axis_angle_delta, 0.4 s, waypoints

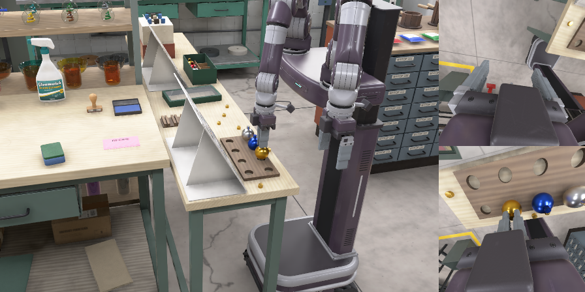R 298 142 76, 0 0 -100, -1 -100 0, 11. L 239 499 225, 0 0 -100, 0 -100 0, 94. Base. Camera 832 1431 841, -25 -84 -49, -96 27 2

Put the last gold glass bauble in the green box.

right position: 0.0 0.1 8.1; rotation: 0.79 -0.60 0.15 0.1; gripper: 1.0
left position: 0.0 0.0 0.0
base: 0.0 0.0 0.0
